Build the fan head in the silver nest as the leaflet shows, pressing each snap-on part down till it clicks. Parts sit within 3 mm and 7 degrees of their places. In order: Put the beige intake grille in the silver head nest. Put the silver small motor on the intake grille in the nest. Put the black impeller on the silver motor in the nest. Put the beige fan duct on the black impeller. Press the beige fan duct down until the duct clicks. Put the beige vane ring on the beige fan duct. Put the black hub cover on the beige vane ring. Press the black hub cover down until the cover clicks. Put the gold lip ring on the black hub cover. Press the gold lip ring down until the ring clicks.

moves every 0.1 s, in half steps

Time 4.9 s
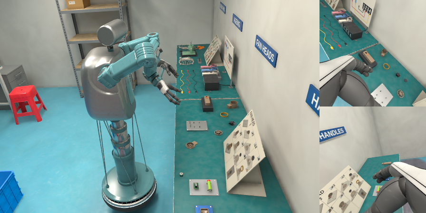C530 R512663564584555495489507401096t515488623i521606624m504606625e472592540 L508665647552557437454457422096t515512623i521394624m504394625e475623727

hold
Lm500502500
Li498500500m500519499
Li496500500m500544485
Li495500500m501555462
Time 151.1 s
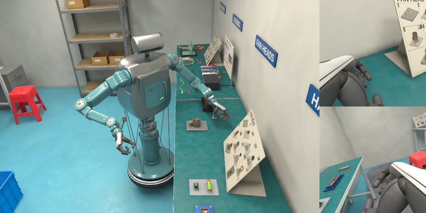C530 R442724522581550468463500407017t517524606i517569607m507544574e356695605 L586744615484579441403500526022t517479606i517427608m506457574e557718721

hold
hold
hold
hold
L502500501
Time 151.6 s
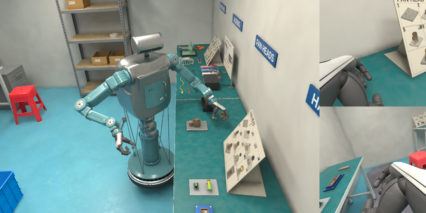C530 R443724522581550468463500407017t517524606i517569607m507544574e356695605 L585744615484579441403500526022t517479606i517427608m506457574e556718721

L514500502500498500500
L530500503500494500500
L553504505500490500500
L572508507503488499500
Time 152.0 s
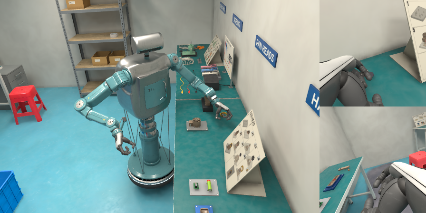C530 R442724522581550468463500407017t517524606i517569607m507544574e356695605 L592745615486579440402500522022t517479606i517427607m506457574e557718720

L586516509503486499500
L589524508503486499500
L583528507501486498500
L574528507501486498500
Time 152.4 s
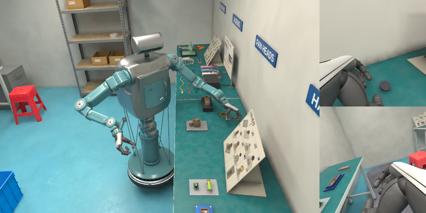C530 R443724522581550468463500407017t517524606i517569607m507544574e356695605 L610749617492580441401500512022t517479606i517427607m506457574e560716716

L555524505500490500500
L534516502500494500500
L514510502
L504504500501498498500
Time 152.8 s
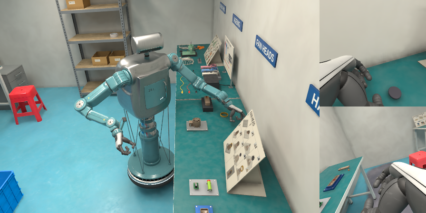C530 R443724522581550468463500407017t517524606i517569607m507544574e356695605 L618753618495580441400500508022t517479606i517427607m506457574e561715713

hold
L500500500
L499500497
L494504484
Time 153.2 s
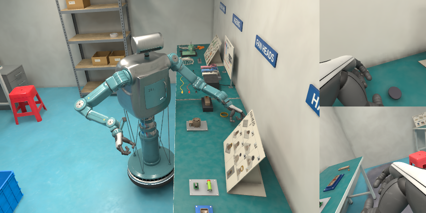C530 R443724522581550468463500407017t517524606i517569607m507544574e356695605 L618753618496581441400500507022t517479606i517427607m506457574e560715712

L490508469
L487514457e496502461
L485516451
L489518462
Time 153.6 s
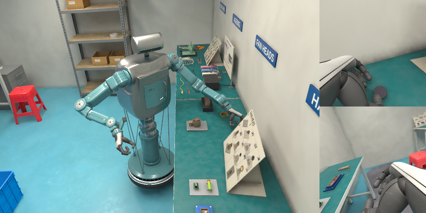C530 R443724522581550468463500407017t517524606i517569607m507544574e356695605 L616756608496580441400500507022t517479606i517427607m506457574e559716705

L493518477
L497518488
L498518490
L500512496
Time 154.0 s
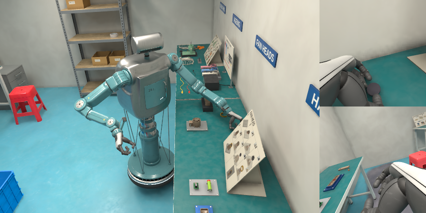C530 R443724522581550468463500407017t517524606i517569607m507544574e356695605 L615760606496581441400500507022t517479606i517427607m506457574e558717701

hold
hold
Lt500498500i500503500
Lt500495500i500505500
hold
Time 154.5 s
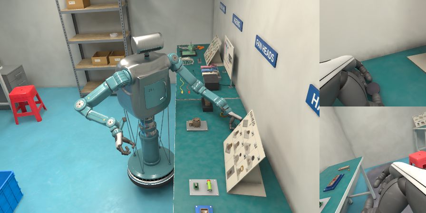C530 R443724522581550468463500407017t517524606i517569607m507544574e356695605 L615760606496581441400500507018t517476606i517431608m506457574e557717700

Li500505500
Li500505500
Lt500498500i500505500
Lt500502500i500501499
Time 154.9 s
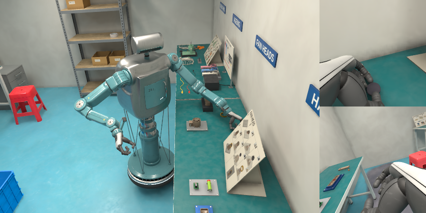C530 R443724522581550468463500407017t517524606i517569607m507544574e356695605 L615760606496581441400500507015t517475606i517434608m506457574e557717700

Lt500499499i500502498m500500499
Lt500496499i501504498m500500497
hold
Lt500495499i501505499m500500497
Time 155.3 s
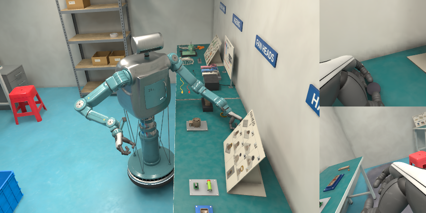C530 R442724522581550468463500407017t517524606i517569607m507544574e356695605 L615760606496581441400500507014t517474607i518434608m506457571e557717700

Li501506498m500500497
Lm500500497
Lm500500497
hold
L500498500m500500497
L501488498
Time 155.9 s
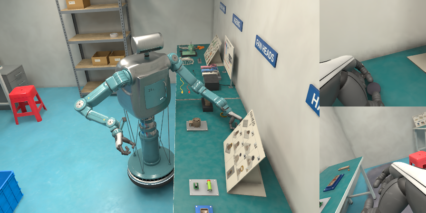C530 R442724522581550468463500407017t517524606i517569607m507544574e356695605 L615760606496581441400500507014t517474607i518434608m506457567e557717700

L498474499m500500497
L487456505500504500500
L472446513500510500500
L445448523500518500500m500499499
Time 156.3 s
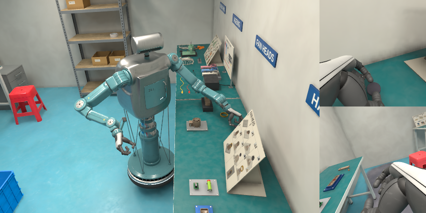C530 R443724522581550468464500407017t517524606i517569607m507544574e356695605 L612752607494581441401500510014t517474607i518434608m506457564e559716704

L421456532500526500500e511494571
L411464536499532502500
L408470537501536503500
L405476538501536503500
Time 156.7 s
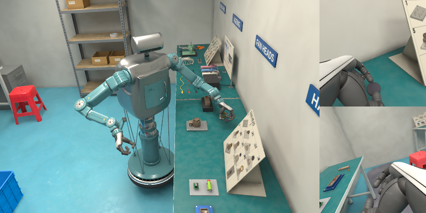C530 R443724522581550468464500407017t517524606i517569607m507544574e356695605 L594743614482581443405500531015t517474607i518434608m506456563e561715719

L400480540499538502500
L397486541499538502500
L400490540502538501500
L404494537502536501500e506472549
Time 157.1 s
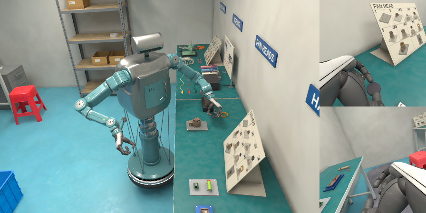C530 R443724522581550468464500407017t517524606i517569607m507544574e356695605 L573740623468581450416500554015t517474607i518434608m506456563e561711733

L412500534499532502500e505474542
L433504526499524502500
L457504517499516502500
L479502508
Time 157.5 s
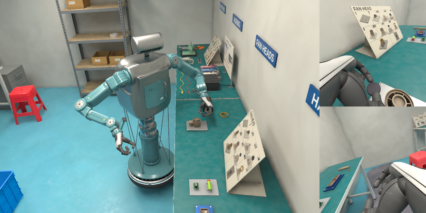C530 R443724522581550468463500407017t517524606i517569607m507544574e356695605 L558740629460581456427500568015t517474607i518434608m506456563e561707740

hold
L500500500502502501500
hold
hold
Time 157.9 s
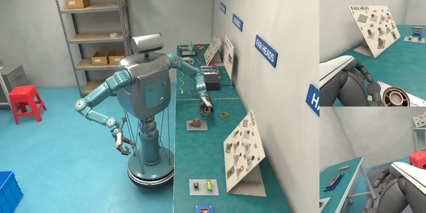C530 R443724522581550468463500407017t517524606i517569607m507544574e356695605 L557740629459581458428500569015t517474607i518434608m506456563e561707740

L485500495
L467500489
L454502485498500499500
L449502486
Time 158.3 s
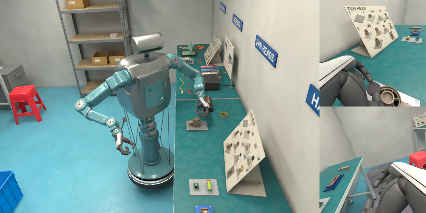C530 R443724522581550468463500407017t517524606i517569607m507544574e356695605 L553740628459581458428500569015t517474607i518434608m506456563e559710738

L461510489
L477518494
L490520498
L496516498
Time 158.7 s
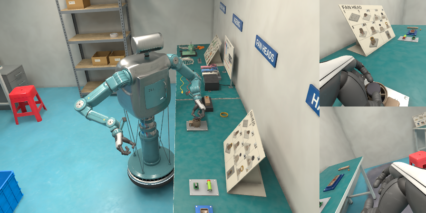C530 R443724522581550468463500407017t517524606i517569607m507544574e356695605 L545743625459580457428500569015t517474607i518434608m506456563e556715736

L500514500
L502514501
hold
L500504500
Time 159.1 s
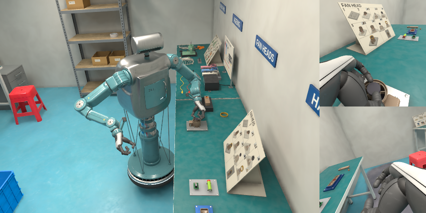C530 R442724522581550468463500407017t517524606i517569607m507544574e356695605 L545745625459580457428501569015t518474607i518434608m506456563e555715736

hold
hold
L500500500
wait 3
Lt500497499i500503499
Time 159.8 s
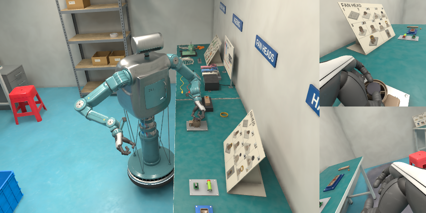C530 R443724522581550468463500407017t517524606i517569607m507544574e356695605 L545745625459580457428500569015t518474607i518434608m506456563e555715736

Lt500499500i500501500
L500502500t500501500i500499500
Lt500502500i500498500
Lt500503500i500497500
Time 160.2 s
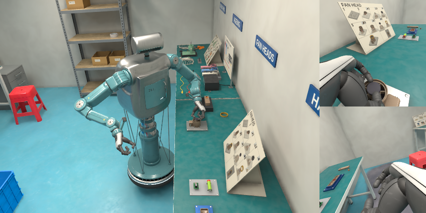C530 R443724522581550468463500407017t517524606i517569607m507544574e356695605 L545746625459580457428500569016t518475607i517433608m506456563e555715736

Lt500502500i500497500m500501505
Lm500501507
Li499499499m500501507
Lm500500506
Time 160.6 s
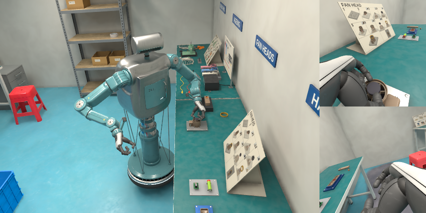C530 R443724522581550468463500407017t517524606i517569607m507544574e356695605 L545746625459580457428500569019t518477607i517430608m506457569e555715736

hold
L500498500t499499500m500499503
L500496500
L500494500t500495499i501504500m500500501
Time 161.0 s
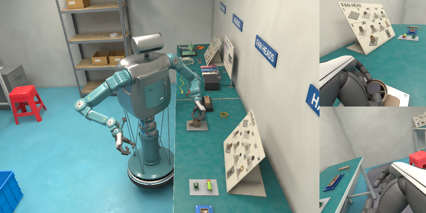C530 R443724522581550468463500407017t517524606i517569607m507544574e356695605 L545745625459580457428500569018t517476607i517430608m506456574e555715736

L499490497t500490499i501510500
L499490497t501489499i502512500
L500494500t500492500i500505500
Lt500495500i500505500
